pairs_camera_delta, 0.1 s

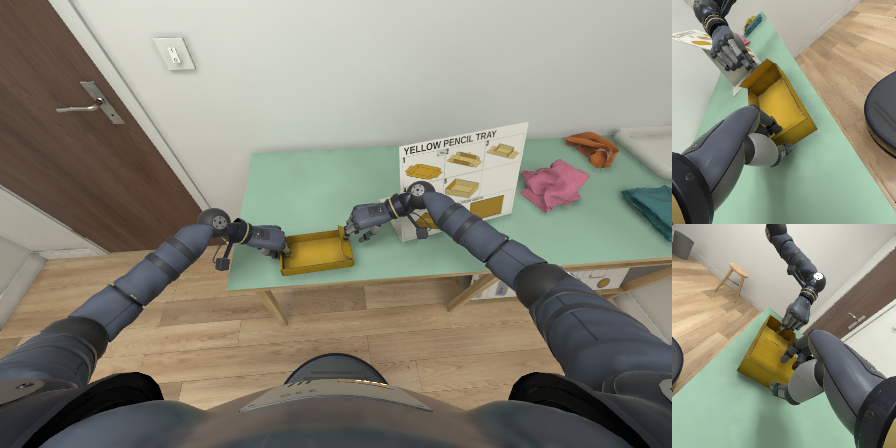R 54 43 708, -35 58 74, -93 -8 -37, 20, tips 15 22 124, 15 70 125, 6 44 75, -10 40 66, -22 39 60. L -171 100 732, 8 55 83, -99 17 -2, 0, tips 16 -47 123, 16 -63 124, 7 -45 62, -10 -43 56, -22 -42 51. Base. Head 0 55. Camera 674, 0 -58 -82

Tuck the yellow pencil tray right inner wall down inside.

R: position x=-13 y=+9 z=+11 rotation rx=-0.7 ry=-2.9 rz=+2.0 grip=+1 thumb thumb_x=+0 thumb_y=+0 thumb_z=+0 index index_x=-1 index_y=+2 index_z=+0 middle middle_x=+0 middle_y=+0 middle_z=+0 ring ring_x=+0 ring_y=+0 ring_z=+0 little little_x=+0 little_y=+0 little_z=+0 | L: position x=-1 y=+8 z=+10 rotation rx=-0.9 ry=-0.5 rz=+0.3 grip=+1 thumb thumb_x=+1 thumb_y=-12 thumb_z=-5 index index_x=+1 index_y=+9 index_z=-3 middle middle_x=+0 middle_y=+0 middle_z=+1 ring ring_x=+0 ring_y=+0 ring_z=+0 little little_x=+0 little_y=+0 little_z=+0 | base forward=+0 left=+0 turn_left=+0.0 | head pan=-0.1 tilt=-0.1
